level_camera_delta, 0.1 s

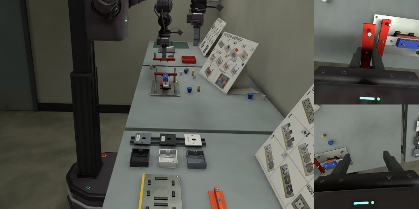R 172 231 1362, 0 100 -1, -17 -1 -99, 79. L 48 401 1791, 1 100 -1, 0 -1 -100, 23. Base. Camera 1390, 1 36 93, 100 -2 0

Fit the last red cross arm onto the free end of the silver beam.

R504503497500500501500 L504501498500500501477 B528492449
